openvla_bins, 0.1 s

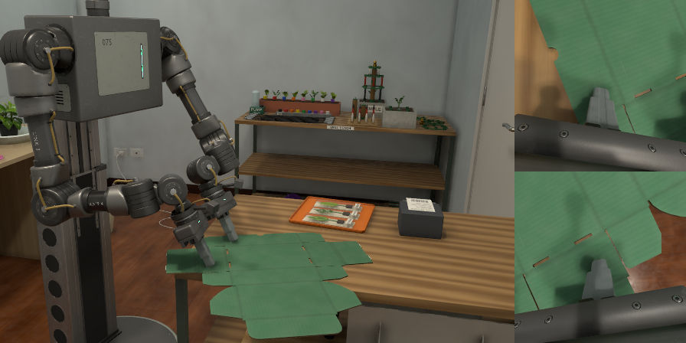R -123 229 1272, 42 89 19, -13 27 -95, 0. L -70 185 1425, 41 91 5, -43 24 -87, 0. Base. Camera 1350, 2 -96 -28

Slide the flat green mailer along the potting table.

128 128 128 128 128 128 1 128 128 128 128 128 128 0 128 128 128
